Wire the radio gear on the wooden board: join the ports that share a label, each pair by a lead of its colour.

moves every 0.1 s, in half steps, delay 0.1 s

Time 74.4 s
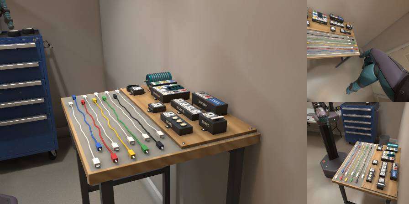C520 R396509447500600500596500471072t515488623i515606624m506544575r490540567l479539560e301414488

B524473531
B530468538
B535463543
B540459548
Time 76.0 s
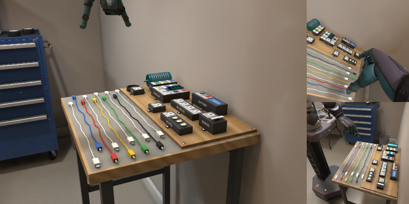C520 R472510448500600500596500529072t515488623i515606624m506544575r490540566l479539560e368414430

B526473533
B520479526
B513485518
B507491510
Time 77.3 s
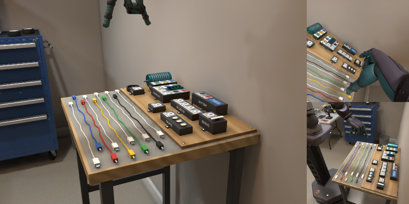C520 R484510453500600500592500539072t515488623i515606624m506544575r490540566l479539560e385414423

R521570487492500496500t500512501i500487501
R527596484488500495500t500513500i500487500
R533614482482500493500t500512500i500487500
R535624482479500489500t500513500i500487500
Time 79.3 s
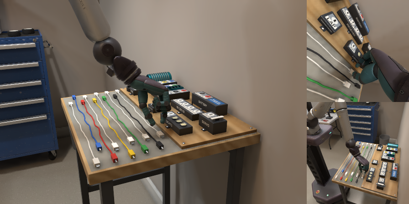C520 R503577440515592464592500539007t515531624i516563625m506544574r490540566l479539560e435448457

hold
R498498498
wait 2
R494504504510500505500t500505500i500496500
R493510510521500509500
R493518508529500512500t500505500i500496500
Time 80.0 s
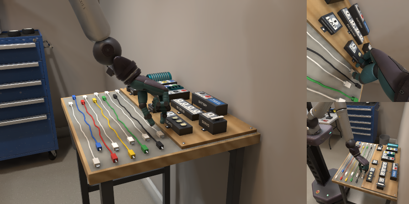C520 R502577441514593466592500539005t515532624i515561625m506544574r490540566l479539560e435448457

R496522504529500512500t500504500i500496500
R500518500t500504500i500496500
R500512500t500504500i500496500
R498506500504500502500t500504500i501496500
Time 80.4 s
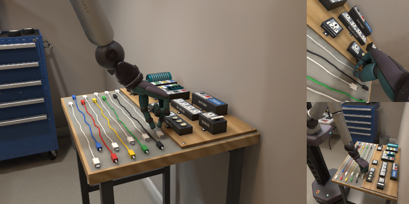C520 R502581442508597479592500539000t515538624i516556625m506544574r490540566l479539560e440448441

R498504500t500504500i501495500
R498508498t500501500i500497500
R498514498t501514495i502486495m500500499r500500498l500500499
R494514498t504531485i506470484m500500497r500500497l501500497
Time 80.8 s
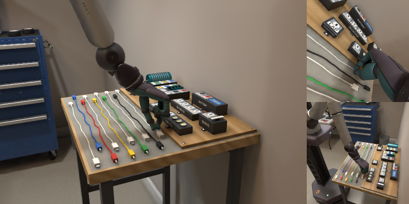C520 R502582442508598480592500539000t515540625i516553626m506544574r490540566l479539560e441448439

R490508497t505537480i508465478r500500497
R486502495t508546468i511456465m500500497r500500497l501501497
R482500493t509545468m500500497r500500497l501500497
R482500493m500500497r500500497l500500498
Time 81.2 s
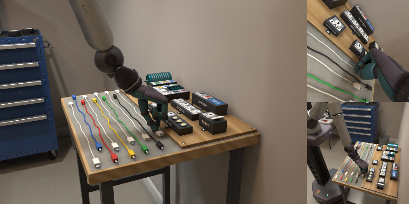C520 R501583442508598480592500539000t511547622i517551625m506544571r490540562l479539556e442449439

R484498493t513534474i509465470m500500497r500500497l500500498
R490484497t512527480i504482484m500500498r500500497l500500498
R494474498498500498500t512526482i504483486m500500498
R496472500488496495500t510514491i502494495m500499500r500500501l500500501
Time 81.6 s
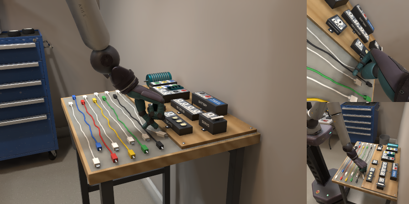C520 R498582441508598480592500539000t509561614i521528613m506548568r491540559l479539553e441449439

R496478502477494489500t503488505i497521511m500497503r499500504
R496484504467490484500t499470509i495536516m500495506r500499504l500500505
R496488506463488482500t498467509i495540516r499501505
R496490504461488480500t500475506r500501504l500500503
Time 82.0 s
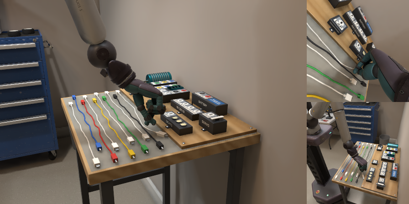C520 R498579441514594469591500542000t508548619i519544620m506545572r490539562l479539557e437447449

R498492502461488480500t505487503i498514503l500500502
R498494498461490478500t505496501i500503500m501500501
R498494496461490478500i500501500e455560615
R498496496460488476500
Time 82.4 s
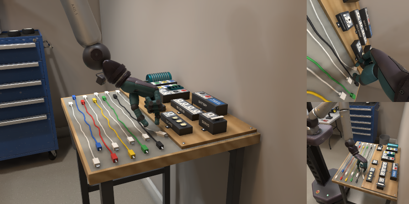C520 R498578441526583451588500548011t513528624i517565626m506544574r490540566l478539559e431453470

R500496494463488478500t501501501i499500500
R500498494473492484500
Ri499499499
hold
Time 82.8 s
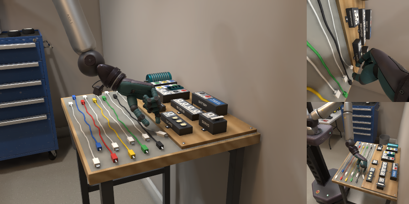C520 R499577440538569438585500553011t514529624i516565626m507544575r490540566l478539559e424463486

Rm500499500
hold
Ri499500500
R500500498506494504500t501506500i500496500
R502502500515484511500i500495500
